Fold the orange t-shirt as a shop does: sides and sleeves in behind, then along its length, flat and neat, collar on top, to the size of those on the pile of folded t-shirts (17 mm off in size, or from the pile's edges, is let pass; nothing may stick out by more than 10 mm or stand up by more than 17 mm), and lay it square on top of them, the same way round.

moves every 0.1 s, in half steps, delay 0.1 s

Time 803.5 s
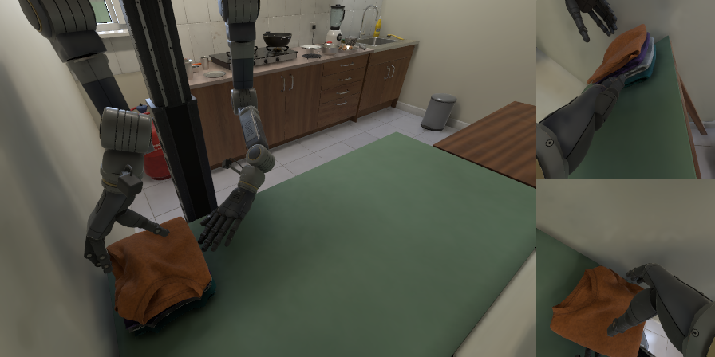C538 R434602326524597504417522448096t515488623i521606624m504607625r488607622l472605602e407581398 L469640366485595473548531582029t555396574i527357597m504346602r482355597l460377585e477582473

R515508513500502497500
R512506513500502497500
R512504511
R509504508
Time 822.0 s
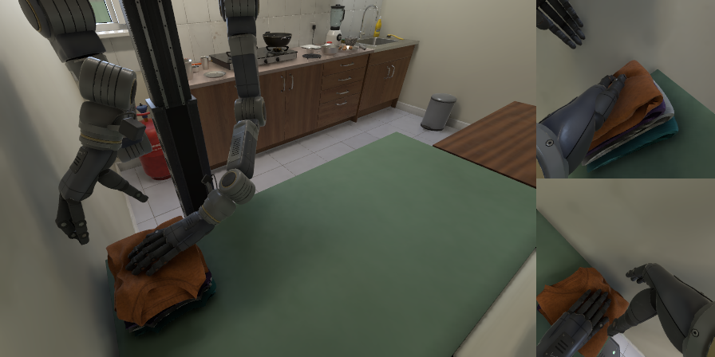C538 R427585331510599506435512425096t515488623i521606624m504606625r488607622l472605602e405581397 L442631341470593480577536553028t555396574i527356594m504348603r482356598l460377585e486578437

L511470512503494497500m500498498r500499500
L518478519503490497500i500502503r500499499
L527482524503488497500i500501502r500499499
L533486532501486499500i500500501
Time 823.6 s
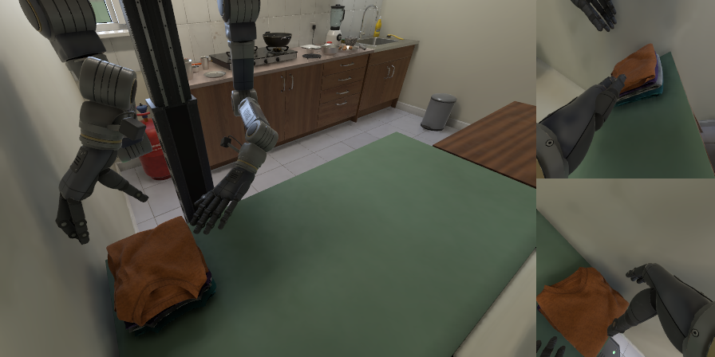C538 R427585331510599506435512425096t515488623i521606624m504606625r488607622l472605602e405581397 L471621366486597478552526581029t555396574i527357597m504347602r482355597l460377585e477582471

L533500535503482497500
L530500532501484499500
L526500525501488499500
L518500519501492499500
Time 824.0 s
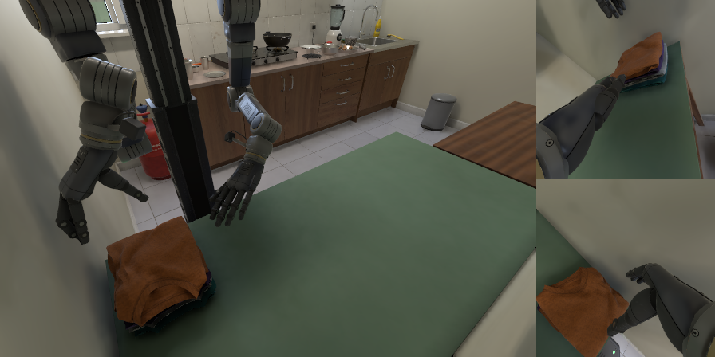C538 R427585331510599506435512425096t515488623i521606624m504606625r488607622l472605602e405581397 L479621373491597478541524588029t555396574i527357597m504347602r482355597l460377585e473581478

L512502513501494499500
hold
hold
L499498501
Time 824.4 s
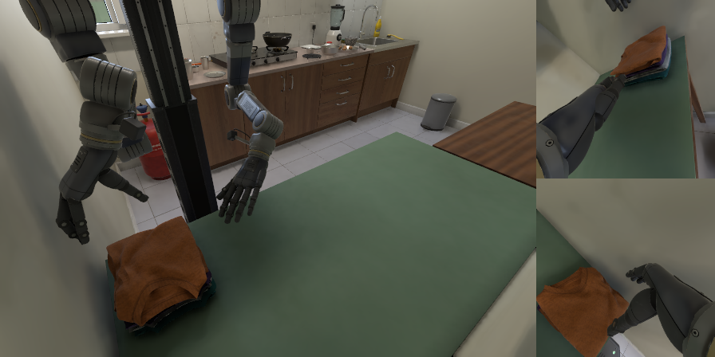C538 R427585331510599506435512425096t515488623i521606624m504606625r488607622l472605602e405581397 L482621375492597479537523590029t555396574i527357597m504347602r482355597l460377585e471580481

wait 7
R500500500t500501500i500499500r500499500l500499500
R501502499499502501500t500503501i500497501m500497500r500497500l500498501
R501504496497502503500t500507502i500495502m500495500r500497500
R502504494495502503500t500505501i500495501m500497500r500497500l500499501
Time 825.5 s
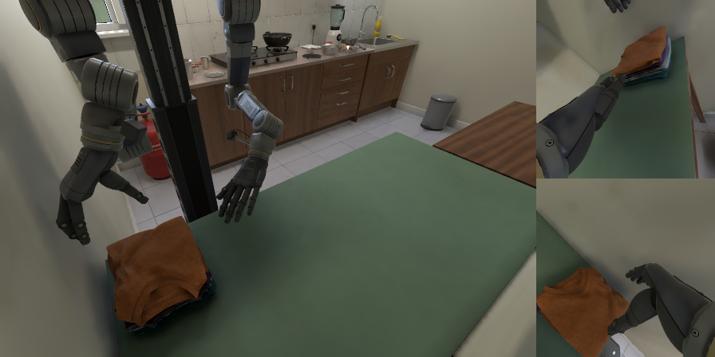C538 R427585331510599506434511425096t515490624i521604625m504604625r488605622l472603603e406581397 L482621376492597479537523590029t555396574i527357597m504347602r482355597l460377585e471580481

R501506493493504505500t500503501i500498501m500501500r500496500l500497502
R502510491495504506500t500506501i500498500m500500501r500494500l500495503
R504510490495504506500t500503500i500502499m500495500l500497501
R502508489492506506500i500498499m500491500r500495500l500496502
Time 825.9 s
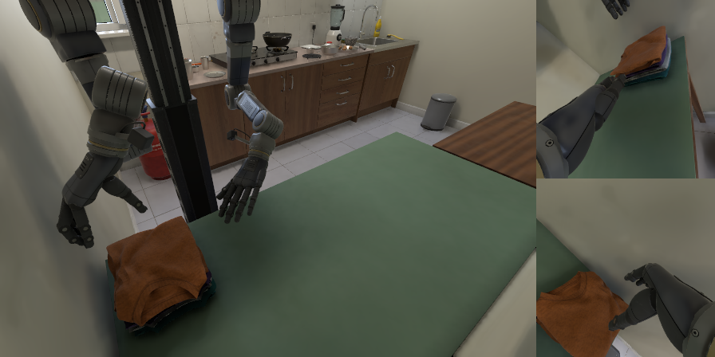C538 R428587328506600502432505427088t515497625i521596627m504603626r488599622l472599605e405581398 L482621376492597479537523590029t555396574i527357597m504347602r482355597l460377585e471580481

R502508489492506506500t500501499i500498498m500492499r500495500l500498501
R504510490495504506500t500502500i500498498r500495500l500496502
R502510491495504506500t500503500i500497498m500495500r500495500
R501512490493504505500t500504500i500495499m500495500r500495500l500496502
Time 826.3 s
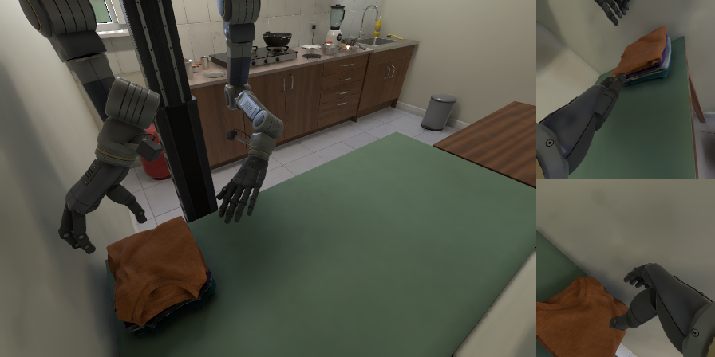C538 R428589325501600497429498429079t515499625i521592626m504594625r488593622l472595607e405581397 L482621376492597479537523590029t555396574i527357597m504347602r482355597l460377585e471580481

R501512490493504505500i500497499m500495500r500495500l500496502
R501510490493506507500t500506500i500496500m500495500r500495500l501496501
R501510490493506507500t500503500i500496500m500495500r500495500l501495501
R501512490493504505500t500507500i500494500m500495500r500495500l500496500
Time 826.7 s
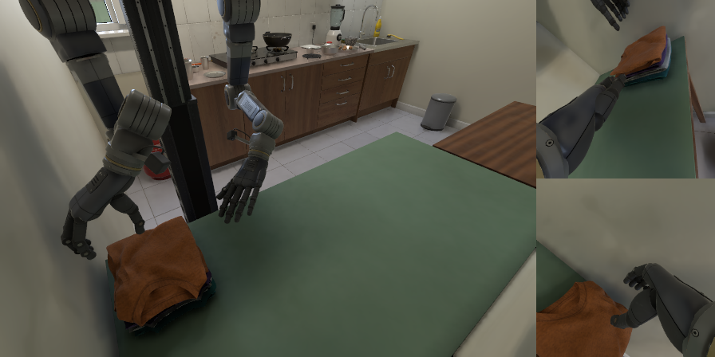C538 R428592322495600492427491433067t515505625i521587625m504587625r488586622l473588609e406581397 L482621376492597479537523590029t555396574i527357597m504347602r482355597l460377585e471580481

R501512490493502505500t500503500m500495500l499499499
R499512492495502506500t500506500i500495500m500495500r500495500l499502499
R499512492496504504500t500503500m500496500l499503498
R501512490493504505500t500503500i501495500m500495500r500495500l499499498
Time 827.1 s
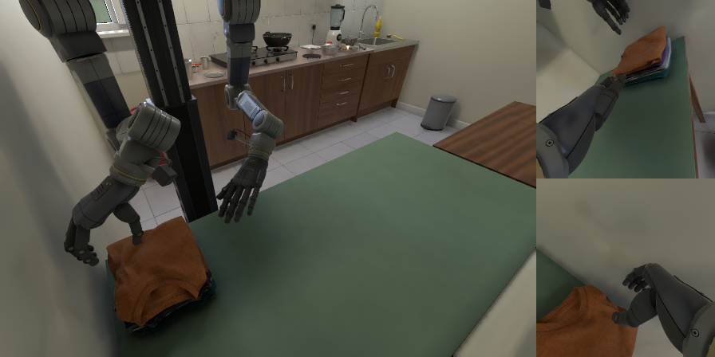C538 R428595320491599488426485435055t515510625i520580625m504581625r488581622l473582611e405581397 L482621376492597479537523590029t555396574i527357597m504347602r482355597l460377585e471580481

R499512489493502505500t500504500l499497498
R498514490495502506500i500496500m500495500r500496500l499508498
R497514492495504506500t500504500m500497500
R498512490495504506500t500505500i500496500m500496500r499496500
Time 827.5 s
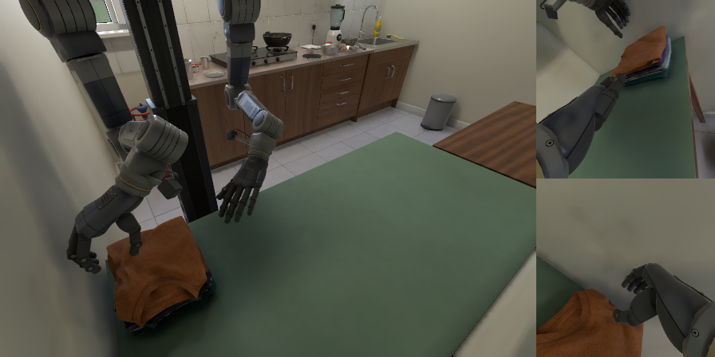C538 R428598317487598484425479437046t515514625i521575625m504575625r488576622l472587610e406581397 L482621376492597479537523590029t555396574i527357597m504347602r482355597l460377585e471580481

R498514490496504504500t500505500
R498514490496502504500t499505500i500496500m500496500r500496500
R498514490493502505500t499505500i500497500
R498514490493504505500t500505500i500496500m500496500r500496500
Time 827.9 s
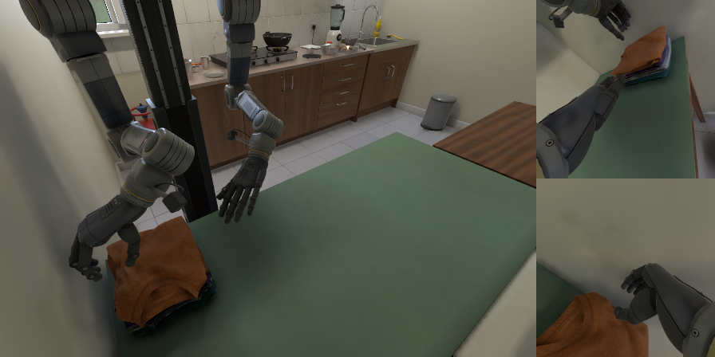C538 R428601314482597481425474440036t515520625i521571625m504571625r487571622l472591609e406581397 L482621375492597479537523590029t555396574i527357597m504347602r482355597l460377585e471580481

R497514492495504506500t500505499i500497500m500497500r500497500
R497514492495502506500t500504499m500499500r500496500
R497514492496502504500t501510498i500495499m500498499
R497512492495502503500t500503500i500497500m500497500r500498500l500493500
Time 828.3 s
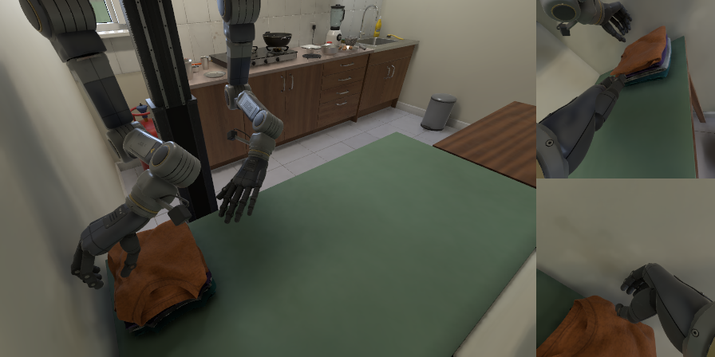C538 R427604312478595477424468443027t515526624i521567625m504568625r488567622l472590609e407581396 L482621376492597479537523590029t555396574i527357597m504347602r482355597l460377585e471580481

R497508495496502502500t500499500i500501500m500500501l500489500
R497506497t500501500i500499500m500499500r500499500l500482500
R497500500500500500500t501510498i500494499m500497499l500485500
R499498501t500500501i500499501m500498500l501500500
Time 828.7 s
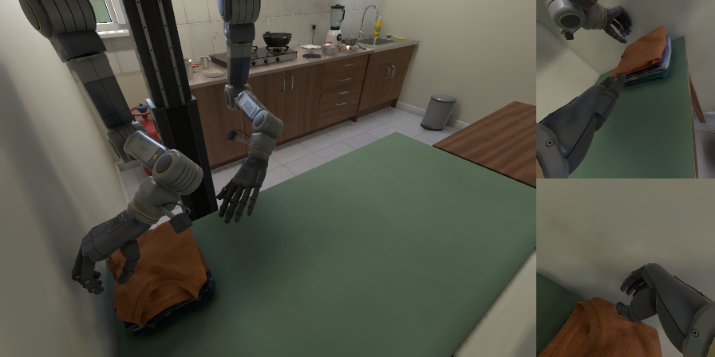C538 R427606310476594476424466444021t516530624i521565625m504566625r488566622l472573610e407581396 L482621375492597479537523590029t555396574i527357597m504347602r482355597l460377585e471580481

Rt500501500i500499500m500498500l500497500
Rt499495501i500503500m500501500
Ri500502500m500501500
hold
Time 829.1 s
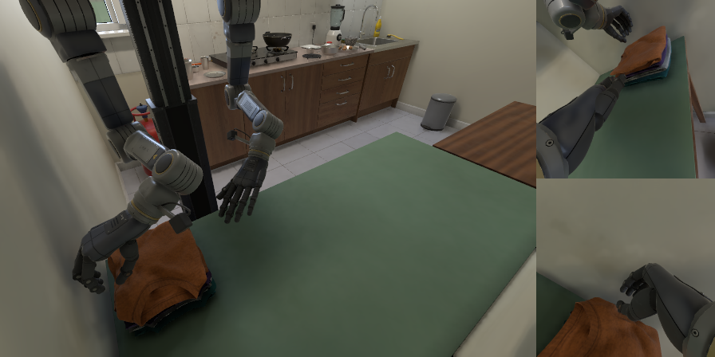C538 R427606310476594476424466444018t515531624i521564625m504564625r488565622l472569610e407581396 L482621376492597479537523590029t555396574i527357597m504347602r482355597l460377585e471580481

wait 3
R499500501
R500504503
R500508503
R500510503
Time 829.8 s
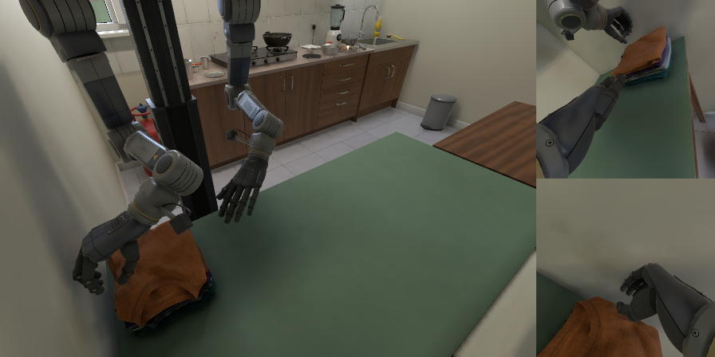C538 R427607311476594476424466444021t515529624i521565625m504565625r488565622l472568610e407581396 L482621376492597479537523590029t555396574i527357597m504347602r482355597l460377585e471580481

R499510501501500499500
R499508501
R499508501501500499500
R500510503
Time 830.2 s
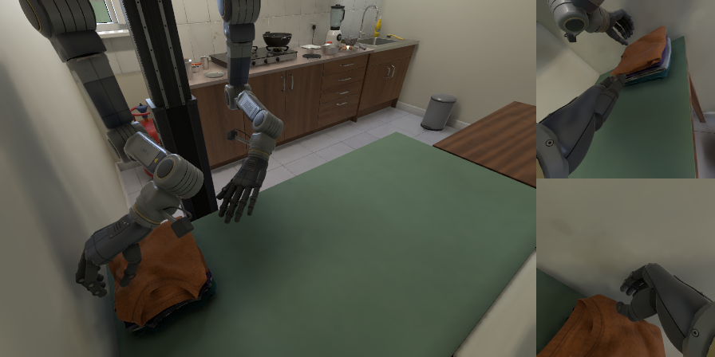C538 R427609311477594476424467444021t515529624i521565625m504565625r488565622l472568610e407581396 L482621376492597479537523590029t555396574i527357597m504347602r482355597l460377585e471580481

R500510503501500499500
R499508501
R499508501500500497500
R499510501
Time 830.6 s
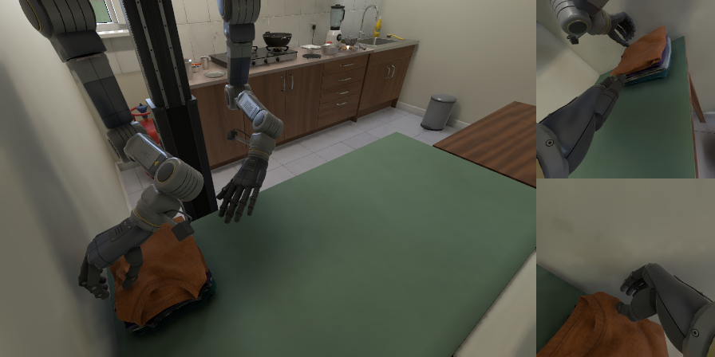C538 R427611311477595477424468444021t515529624i521565625m504565625r488565622l472568610e407581396 L482621376492597479537523590029t555396574i527357597m504347602r482355597l460377585e471580481

R499510501
R499510501
R499508501
R499508501
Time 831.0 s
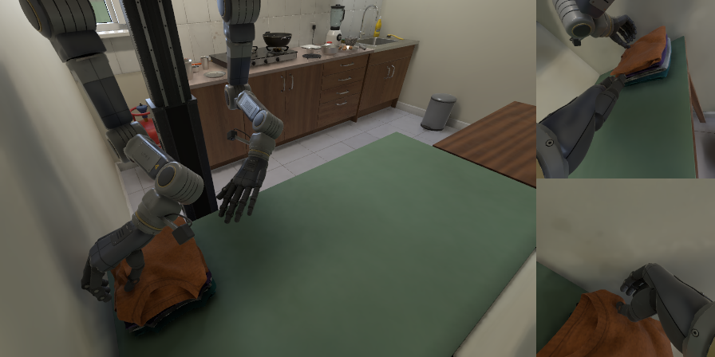C538 R427614311478595477423469444021t515529624i521565625m504565625r488565622l472568610e406581396 L482621376492597479537523590029t555396574i527357597m504347602r482355597l460377585e471580481

R499510501
R499510501
R499510501
hold
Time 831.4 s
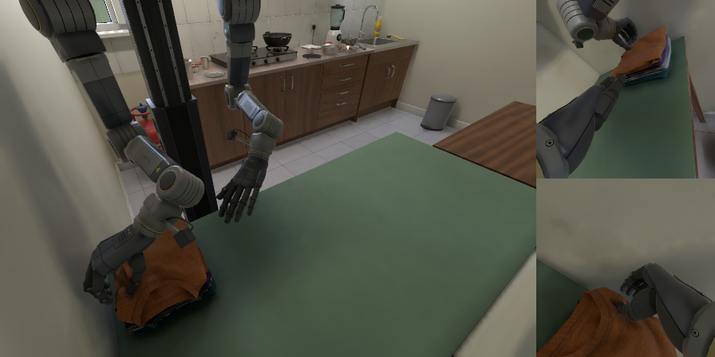C538 R427616311478595477423469444020t515529624i521565625m504565625r488565622l472568610e406581396 L482621376492597479537523590029t555396574i527357597m504347602r482355597l460377585e471580481

Rt500499501
hold
Rt499498501
hold
hold
Rt499497500
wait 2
Rt499498500i500499500m500499500l501499499
R500500503501500499500t500499500
R500500503504500496500t499500500i500498500r500499500l500498500
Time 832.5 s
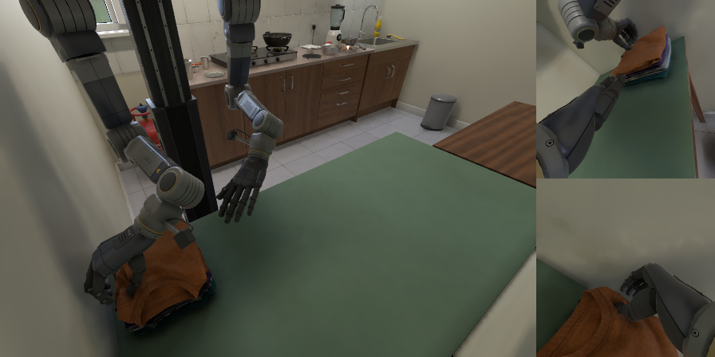C538 R427617311478595477423469444020t515529624i521565625m504565625r488565622l472567609e406581396 L482621376492597479537523590029t555396574i527357597m504347602r482355597l460377585e471580481

R499500501505500494500t500503500r500494500l500495500
R499500501505500494500t500500501m500499500r500498500l500499500
R499500501504500493500t500502500i500498500r500495500l500495500
R499502501505500491500t499500500r500500499l500499500
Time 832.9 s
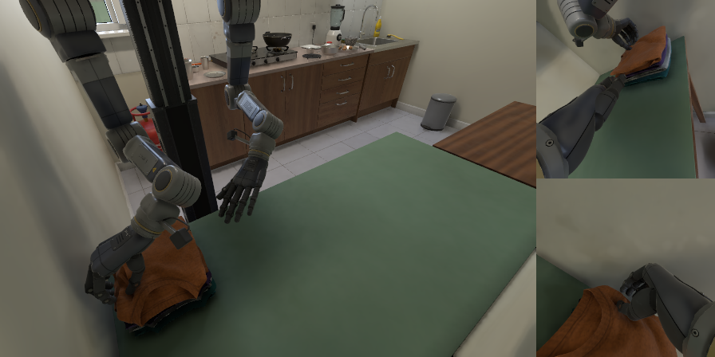C538 R427617311482596480422474443016t515532624i521563625m504564625r488562622l472564609e406581396 L482621376492597479537523590029t555396574i527357597m504347602r482355597l460377585e471580481

R499502501505500494500t500503499i500498499r500497500l500496500
R500500503505500494500t501510497i500495498m500497499r500498500
R500500503t501516494i499492497m500496498
R500500503503500497500t501515495i499492498m500496499
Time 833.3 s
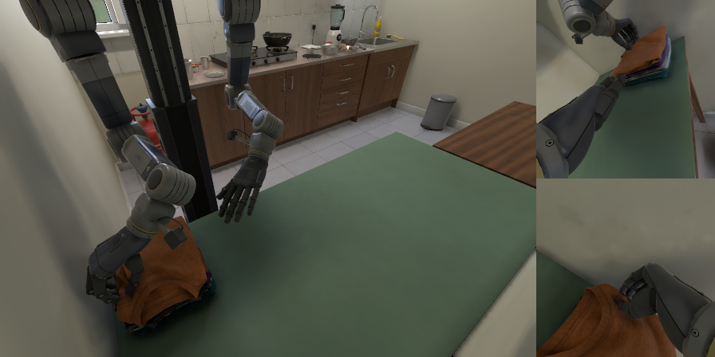C538 R428617311487598484421480442009t516537623i521560624m504562625r488559622l472560609e406581396 L482621376492597479537523590029t555396574i527357597m504347602r482355597l460377585e471580481

R500500503r500499500
R501500501m500498500l500499500
R503500503t501509496i500493497m500497499r500498500l500498500
Rt501510496i500492497r500498500
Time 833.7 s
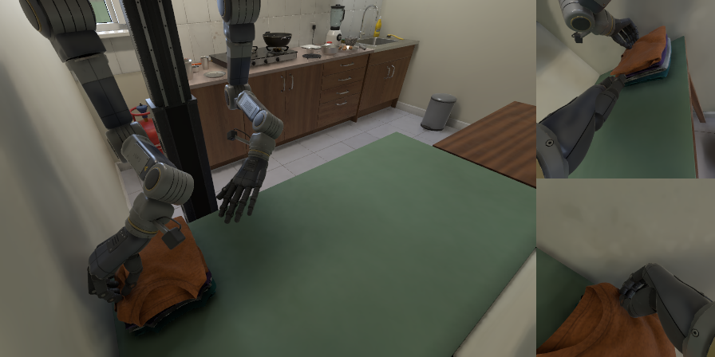C538 R428618311489598486421482442000t516544621i520558624m504559624r488558622l472559609e406581396 L482621376492597479537523590029t555396574i527357597m504347602r482355597l460377585e471580481

hold
hold
Rm500497499r500499500
R500500503l500499500
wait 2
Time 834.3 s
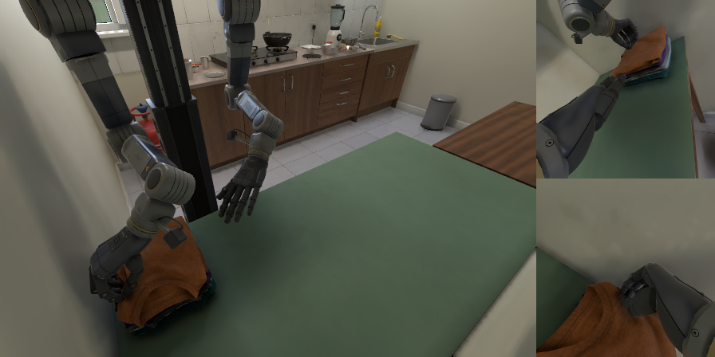C538 R429618312489598485421482442000t516544621i521558624m504558624r488555622l472557609e406581396 L482621376492597479537523590029t555396574i527357597m504347602r482355597l460377585e471580481

hold
hold
Ri500491497
hold
hold
Rt501510496
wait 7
R499494501
R500490500499500501500
R499490499497500503500
R499490499497500503500
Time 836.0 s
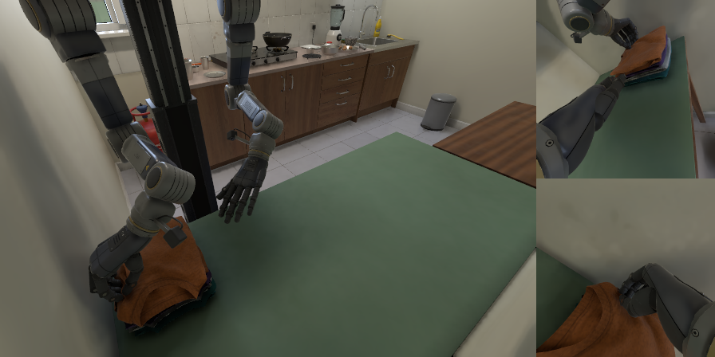C538 R429617312488598485421482442000t516544621i521558624m504558624r488555622l472557609e407581396 L482621376492597479537523590029t555396574i527357597m504347602r482355597l460377585e471580481

R499490499496500502500
R499490499495500503500
R499490499
R501490499497500503500
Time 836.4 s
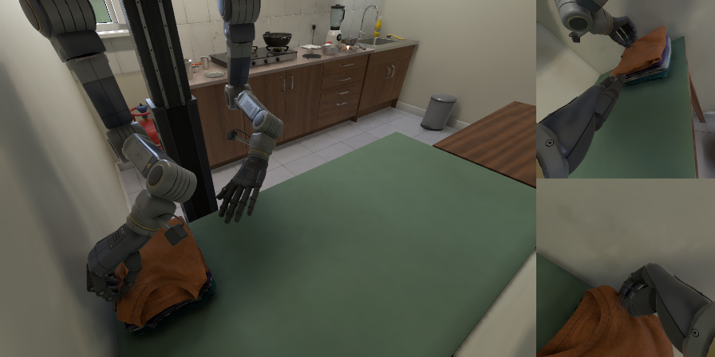C538 R428615311486597482421478442000t516544621i521558625m504558624r488555622l472557609e407581396 L482621375492597479537523590029t555396574i527357597m504347602r482355597l460377585e471580481

hold
hold
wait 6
R497498500
R497496497497500503500
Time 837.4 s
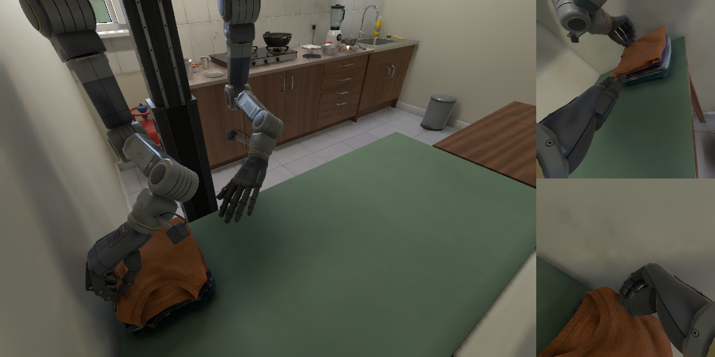C538 R429614310484597481422476443000t516544621i521558625m504558624r488555622l472557609e407581396 L482621376492597479537523590029t555396574i527357597m504347602r482355597l460377585e471580481

R497496497496500504500
R498496496496500504500
R498496496496500504500
R498496496i499491497
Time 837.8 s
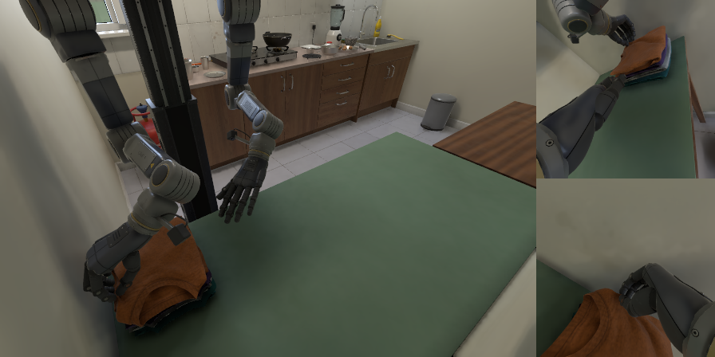C538 R428613309482596479422473443000t516544621i521558625m504558624r488555622l472557609e407580395 L482621376492597479537523590029t555396574i527357597m504347602r482355597l460377585e471580481

R497496497497500503500
R496496496498500506500m500497499
R496496496498502506500
R497496495496502504500t501511496r500499500
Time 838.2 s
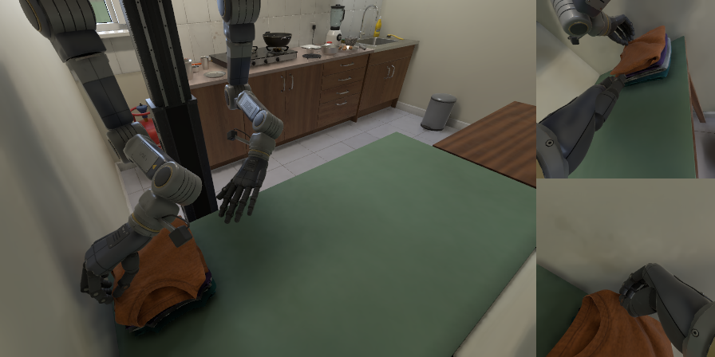C538 R428612308479595477423469444000t516544621i521558625m504558624r488555622l472557609e408580395 L482621376492597479537523590029t555396574i527357597m504347602r482355597l460377585e471580481

R498496496497500503500i499490497
Rl500499500
Rm500498499r500499500
Rt501512495i500489496m500497499
hold
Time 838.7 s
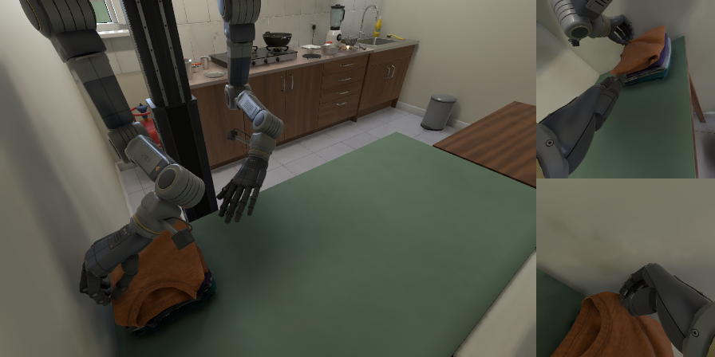C538 R427612307476594476424466445000t516544622i521558625m504556624r488553622l472556609e409580394 L482621376492597479537523590029t555396574i527357597m504347602r482355597l460377585e471580481

Rl501499500
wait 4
R496500502
R496504502r500499500
R496508502500500497500
R499510501501500496500
R499510501504500496500
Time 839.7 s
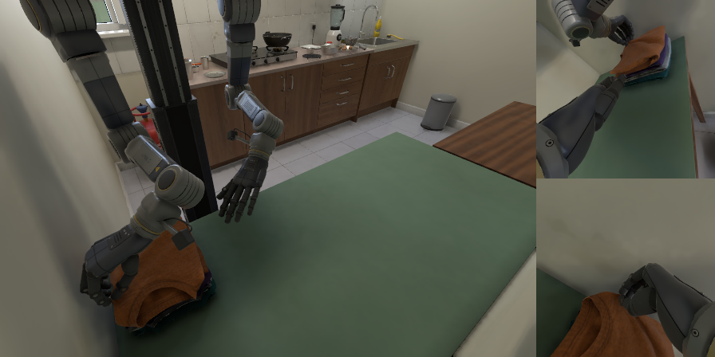C538 R427613307476594476424467445000t516544622i521558625m504556624r488553622l473555609e408580394 L482621376492597479537523590029t555396574i527357597m504347602r482355597l460377585e471580481

R499510501
R497508500501500496500
R496508502501500496500
R497508503
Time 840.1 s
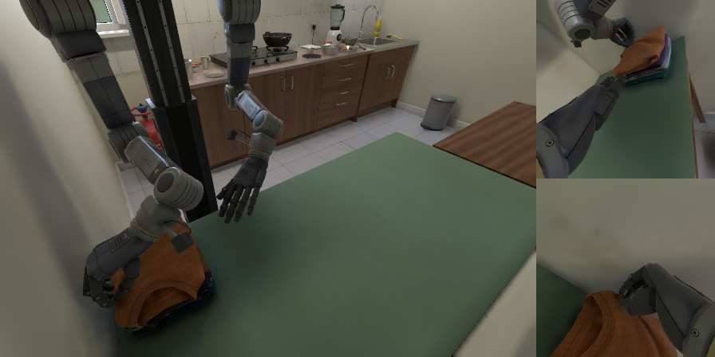C538 R428615307478595477423469444000t516544622i521558625m504556624r488552622l473555609e408580394 L482621376492597479537523590029t555396574i527357597m504347602r482355597l460377585e471580481

R497506500501500499500t501513495
R497502500
hold
Rm501497499
hold
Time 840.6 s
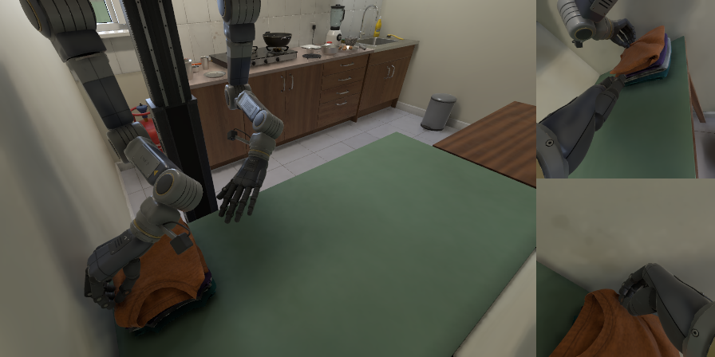C538 R427616308479595478423470444000t517544622i521558625m504555624r488552622l473555609e408580394 L482621376492597479537523590029t555396574i527357597m504347602r482355597l460377585e471580481

hold
Ri499488496l500499500
Rt500511495i499490496m500498499l499500500
R501500501t499503499i499494498m500501500r500503500l499503500
R503500503t499492502i500501500m500505501r500508500l500507500
R503500505t498489502i500503500m500506501r500509500l500507500
R503498505t499486502i500506500m500507501r500508500l500508500
R502496504t499492501m500506501
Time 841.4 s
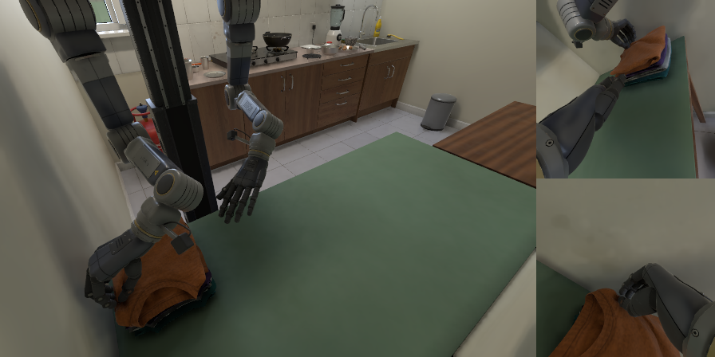C538 R428616308479595478423470444006t515538624i521559625m504559625r488559621l472560609e408580395 L482621375492597479537523590029t555396574i527357597m504347602r482355597l460377585e471580481

R502494504t500494500i500505500m500507500r500504500l500505500
R502492504t500496500m500506500
R503490503t500494500i500504500m500507500r500504500l501504500
R502486504t500496500i500502500
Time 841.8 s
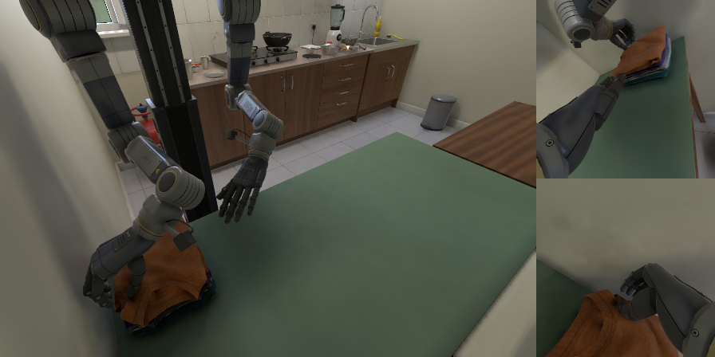C538 R429615309479595478423470444021t515529624i521565625m504566625r488565621l472567609e408580395 L482621376492597479537523590029t555396574i527357597m504347602r482355597l460377585e471580481

R500488503t500498500
R500494503
Rm499500500
Rm500499500
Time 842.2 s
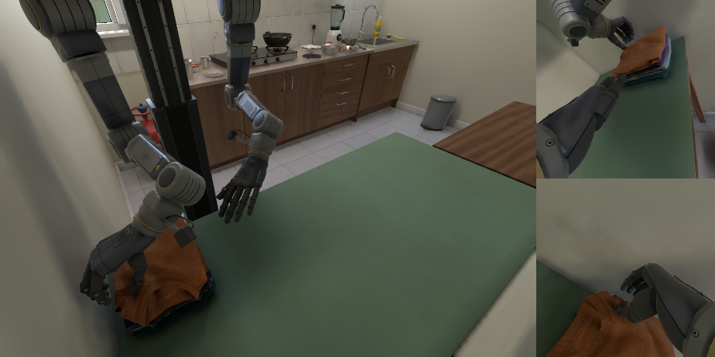C538 R429613309479595478423470444028t515526624i521567625m504571625r488568621l473570609e408580394 L482621376492597479537523590029t555396574i527357597m504347602r482355597l460377585e471580481

Rm500497500
R499498501i500501500m500498500r500501500l500501500
R500494503501500499500m500499500
R502490504503498497500t500497500i500503500m500502500r500503500l500503500
R503484505
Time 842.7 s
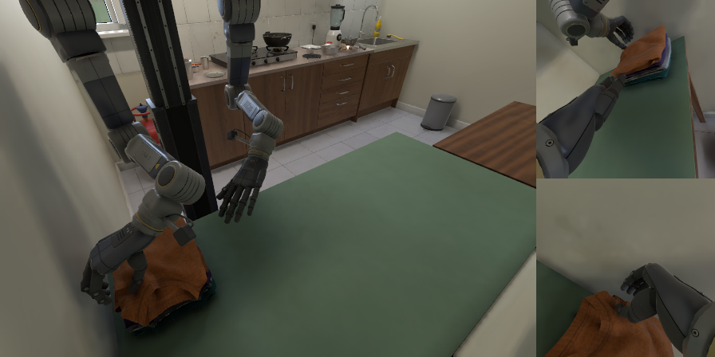C538 R430612309480596479423471444028t515526624i521568625m504569625r488569621l473570609e408580394 L482621375492597479537523590029t555396574i527357597m504347602r482355597l460377585e471580481

R503480508503500497500t500494500i500505500m500505500r500505500l500505500
R504478511502498494500i500504500
R504476511502498494500t500494500i500506500m500506500r500506500l500506500
R502476513504498496500
